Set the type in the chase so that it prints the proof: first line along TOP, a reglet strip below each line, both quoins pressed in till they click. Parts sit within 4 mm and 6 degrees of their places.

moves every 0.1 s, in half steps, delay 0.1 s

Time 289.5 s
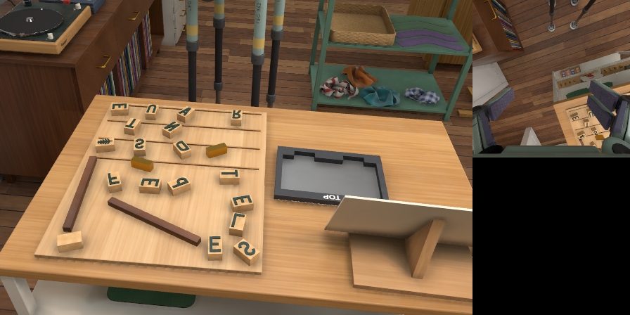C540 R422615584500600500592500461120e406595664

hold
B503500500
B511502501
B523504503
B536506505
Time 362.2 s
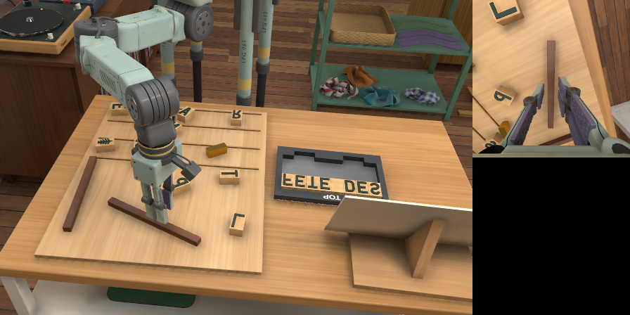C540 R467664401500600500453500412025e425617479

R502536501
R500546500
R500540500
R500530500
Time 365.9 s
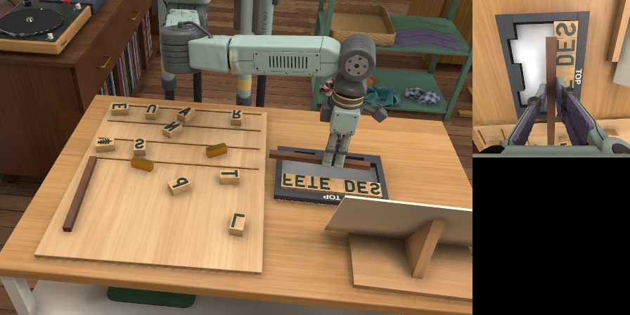C540 R561662441499600500486500401015e476613468

R521526509
R506524502
R500518500
R498512499
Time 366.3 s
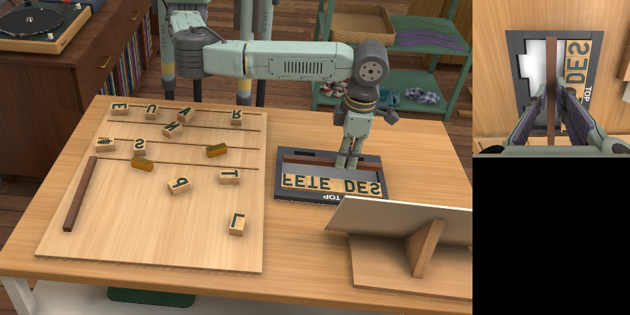C540 R567667444500600500489500401015e480616468

hold
hold
hold
R500506500499500504500
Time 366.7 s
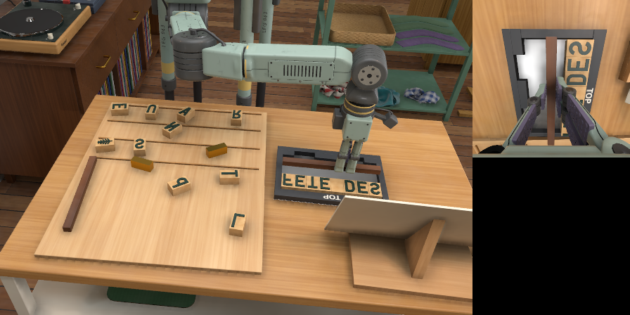C540 R567668444500600500489500401015e480617468

R500512500501500506500
R502518501501500506500
R501520498
R503514500
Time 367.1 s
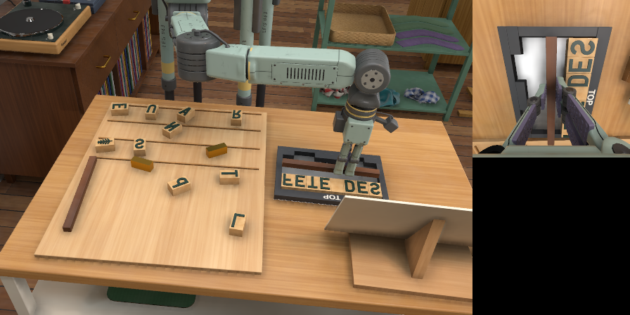C540 R567671444497600501489500401015e482617468

R504506498
R503506500500500497500
R500510500499500494500
R499514502499500494500
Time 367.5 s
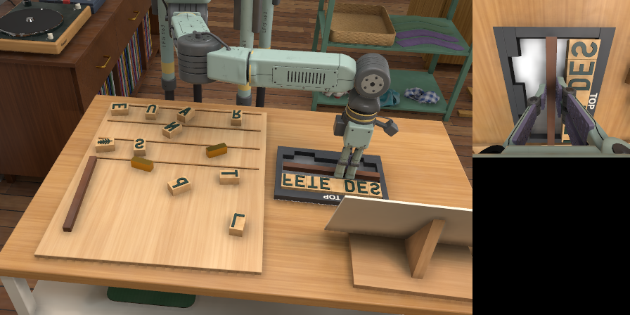C540 R567673444498600500489500401015e482619468

R499516502
hold
hold
hold
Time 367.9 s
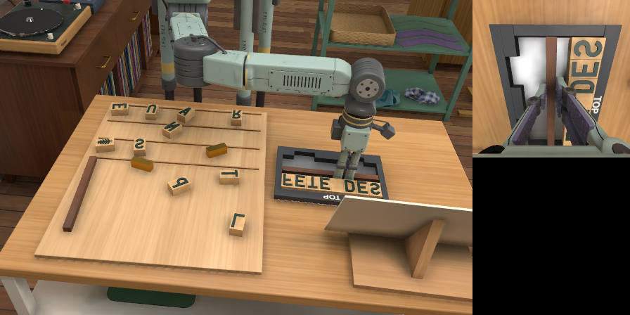C540 R567676444500600500489500401015e480620468

R500500500500500500510
R500500500500500500506
hold
hold
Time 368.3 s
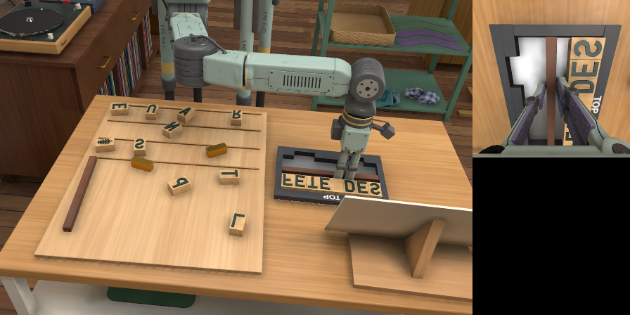C540 R567676444500600500489500401022e480620468

R498492499
R498478499
R492474509500500500491
R479482529
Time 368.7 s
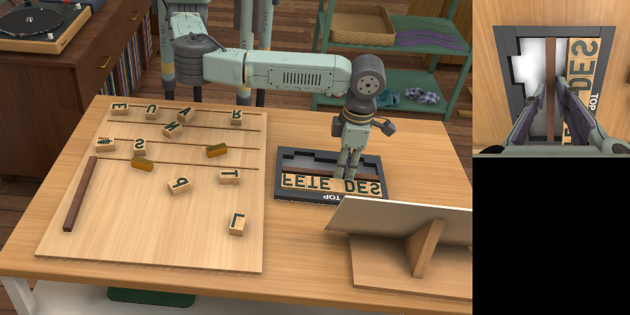C540 R567673444500600500489500401021e480619468

R468494538
R469502537
R480512527
R491522514
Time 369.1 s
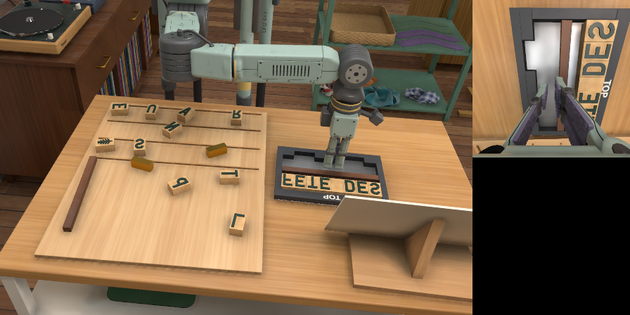C540 R561672451500600500489500401013e473617467

R497524495
R496514476
R496504471
R498502477
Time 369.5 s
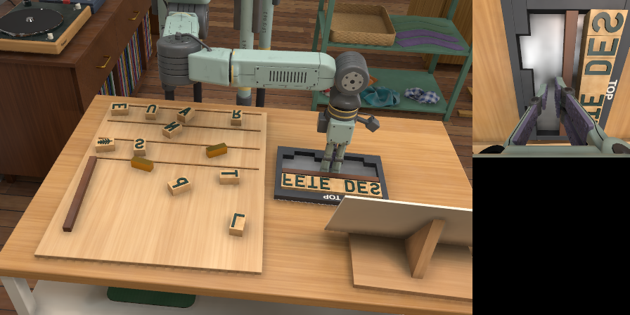C540 R560675449500600500489500401013e472619467

R499502486
hold
R500500497
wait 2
R500492503
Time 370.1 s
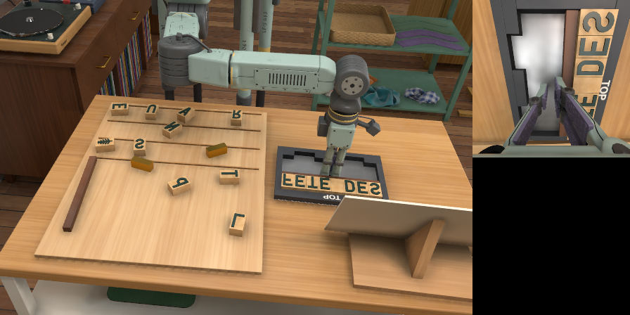C540 R560676447500600500489500401012e472620467

R501482506
R501470508
R499462507500500500513
R484456500500506500500
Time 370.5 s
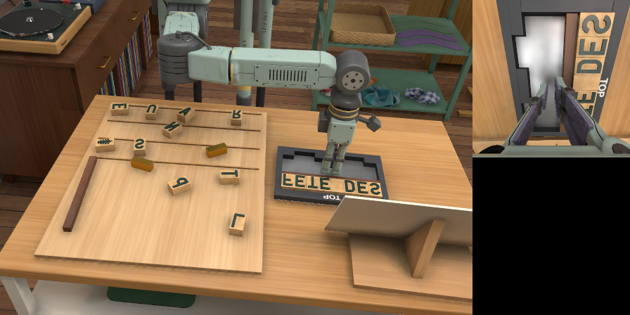C540 R560672447500600500489500401013e472618467

R464458491500512500500
R430470481500520500500
R404482475500528500500e414496507
R385492470502534501500
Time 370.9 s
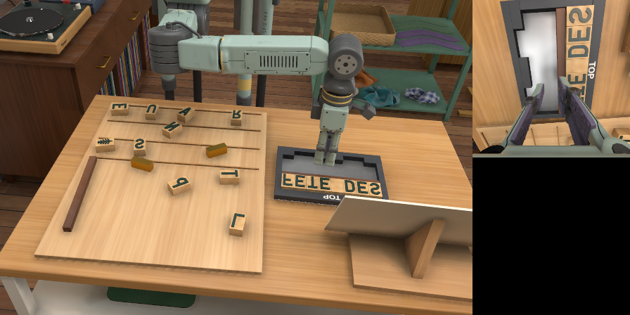C540 R552664446500600500481500402026e465613468

R375494466502536501500
R370492465500538500500
R369492467500538500500
R366494464502540501500
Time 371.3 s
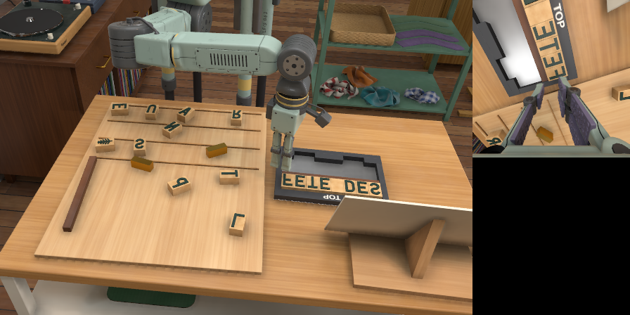C540 R527662439500600500456500410026e443613472

R370496465502538501500
R373498465502538501500
R368498465500540500500
R368498465500540500500
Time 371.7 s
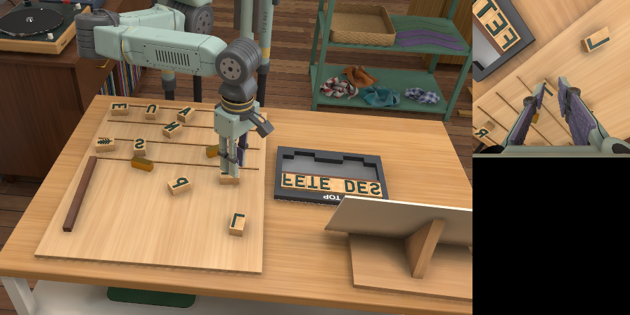C540 R500661432500600500433500426026e424612480

R366496464500540503500
R372496466500538503500
R369496464499538502500e455504538
R369496464500538500500e462508533
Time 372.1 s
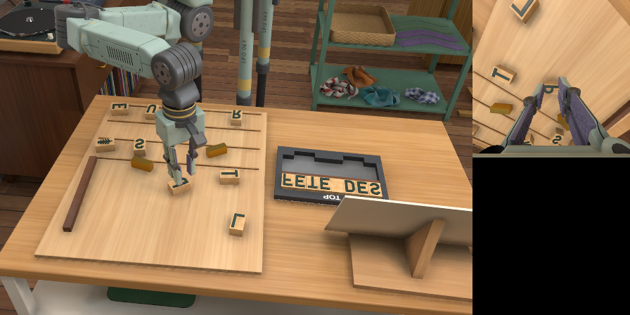C540 R472661424500600500415500448026e411612490

R368498465502538501500e470508527
R370500465500538503500e477500525
R373500468499538502500e482500519
R378500469499536502500
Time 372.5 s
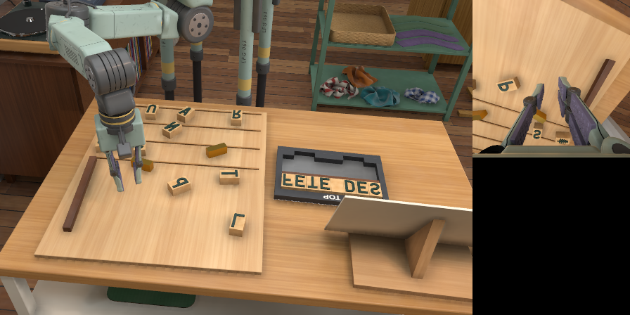C540 R445660417501600501404501473026e404614496

R392502470499532502500
R420502478499524502500
R447502485499516502500
R477510494
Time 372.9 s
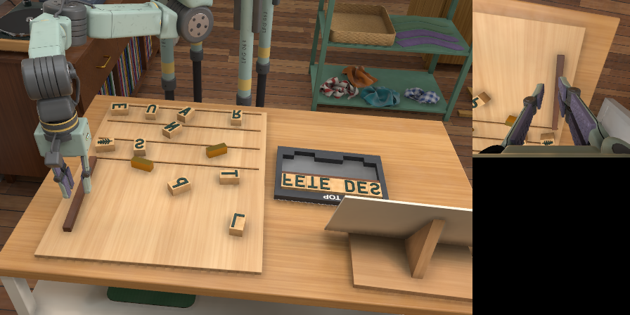C540 R422660411501600500400501497026e403614498

R494518498
R501518498
R501512498
hold
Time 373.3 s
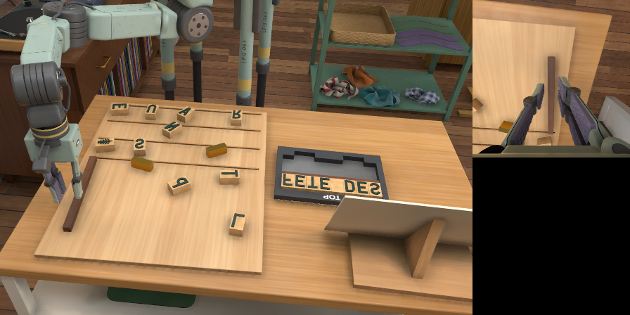C540 R419663410500600500400500500026e402615498

hold
hold
R500518500
R500536500
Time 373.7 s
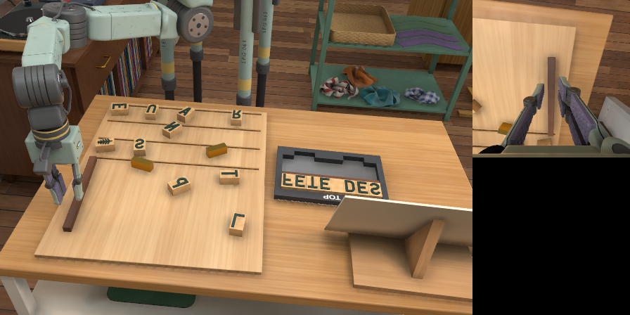C540 R419664410500600500400500499026e402616498

R500544500
R500540500
R500530500
R500518500500502500484
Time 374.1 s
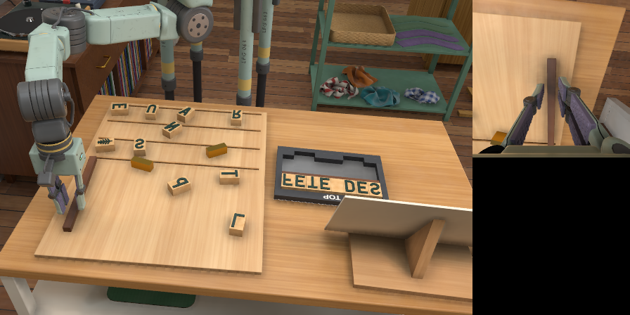C540 R419672410500600500400500499026e401620498

R500508500
R500504500500500500500
hold
hold
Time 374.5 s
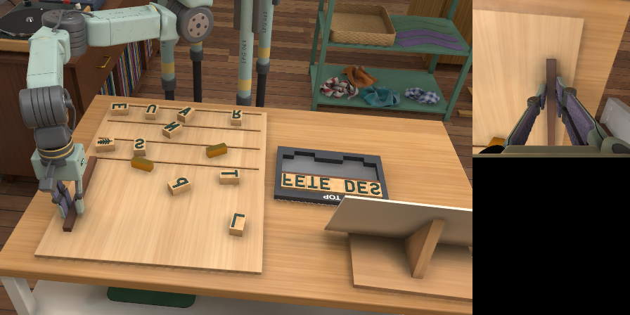C540 R419674410500600500400500500016e401621498

hold
hold
hold
R501498498
R501480498
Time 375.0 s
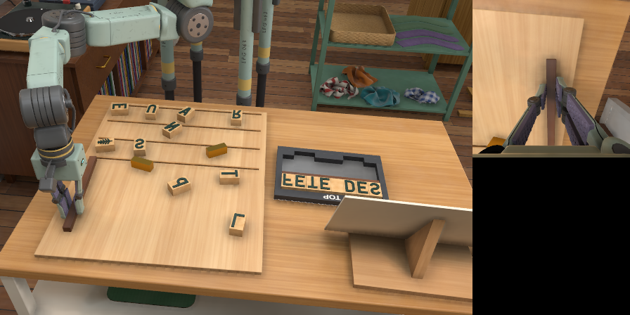C540 R419674410500600500400500500015e401621498

R500462500
R499450502
R503450503
R517462504500496500500
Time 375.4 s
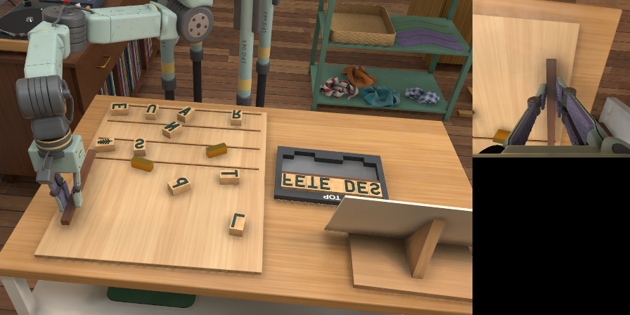C540 R419668410500600500400500500015e402618498

R535476508500490500500
R563486515500482500500
R589490524501476498500
R608494530503472500500
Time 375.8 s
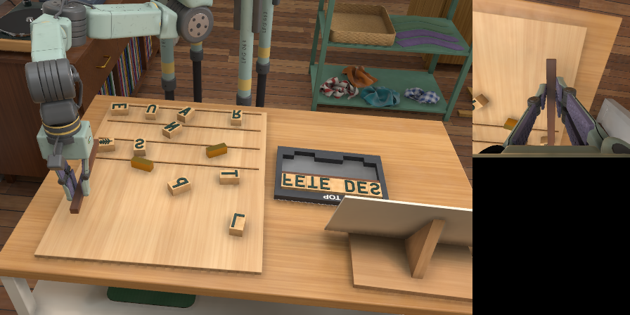C540 R426662412500600499400500493015e402614498

R619494532503468500500
R621494533500468500500
R622492534501468498500
R621494533501468498500
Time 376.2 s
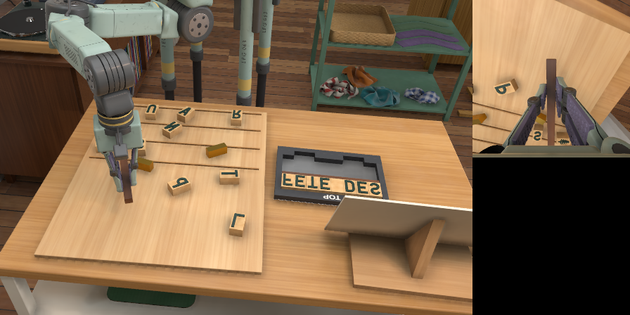C540 R450661418499600500404499471015e405613495

R619496532501468498500
R624496533501466498500
R624496533501466498500e549500460
R619498532500468500500e553504458
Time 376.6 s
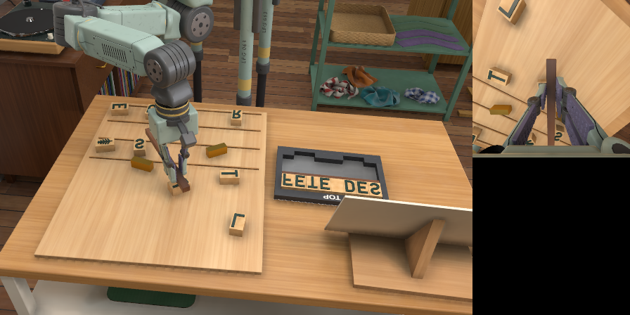C540 R475659425500600500414500450015e413611489

R621498533500468500500
R622498534501468498500
R624500535500468497500
R624502533498468499500
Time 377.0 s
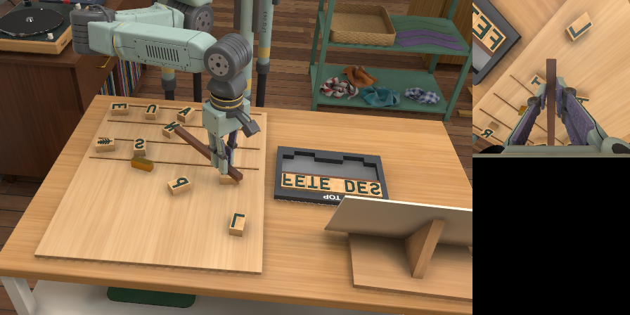C540 R501659432499600500428500431015e425611480

R619504532500468500500
R621504533500468500500
R622504534501466498500
R624504533500466497500
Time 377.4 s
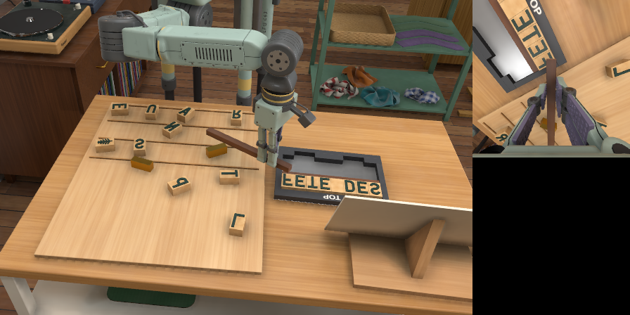C540 R526660439499600500445500416015e443611473

R619506532498468499500
R619508532498468499500
R618508533500468500500
R614506532500470500500
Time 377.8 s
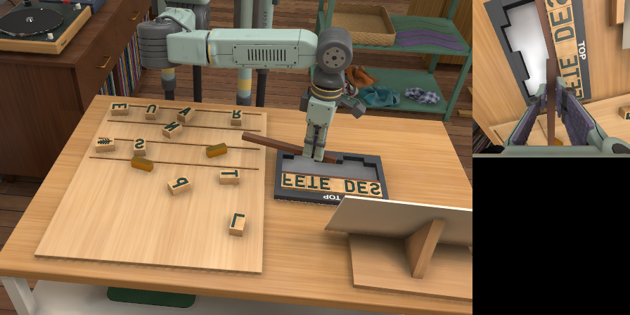C540 R551661446500600500467500406015e465611469

R602508527498474499500
R573514519500480497500
R548520511500488497500
R525524505498494499500
